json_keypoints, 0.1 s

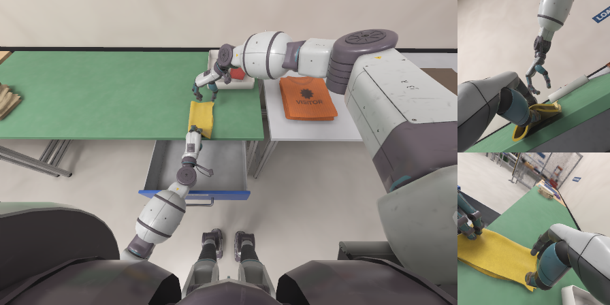R 753 121 902, 1 6 -100, 10 99 6, 44, tips 21 26 153, 30 90 154, 6 91 154. L 565 153 846, 83 -1 -56, -56 0 -83, 0, tips 22 -45 154, 30 -67 155, 6 -65 156. Base. Head 0 63. Camera 111 0 1514, 45 0 -89, 0 -100 0
{"right": {"points": [751.3, 114.0, 1022.1, 749.9, 88.8, 900.5, 756.1, 152.6, 904.2], "thumb": [20.8, 25.7, 153.0], "index": [29.9, 90.2, 154.4], "middle": [6.0, 90.6, 154.3]}, "left": {"points": [465.6, 154.2, 913.2, 559.2, 153.0, 837.3, 570.5, 152.9, 854.0], "thumb": [21.9, -45.3, 154.3], "index": [29.9, -66.6, 155.0], "middle": [5.6, -65.0, 155.9]}, "base": [0.0, 0.0, 0.000], "head": [0.001, 1.099]}

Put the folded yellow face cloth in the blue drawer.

{"right": {"points": [739.6, 82.7, 1037.1, 737.9, 62.0, 914.7, 746.8, 125.2, 920.6], "thumb": [20.9, 25.4, 153.0], "middle": [6.1, 90.7, 154.2]}, "left": {"points": [467.9, 153.8, 926.2, 558.4, 153.1, 846.7, 570.3, 153.1, 862.8], "thumb": [23.4, -68.6, 146.4], "index": [29.1, -52.9, 149.4], "middle": [6.5, -55.6, 151.4]}, "base": [0.1, 0.0, 0.000]}
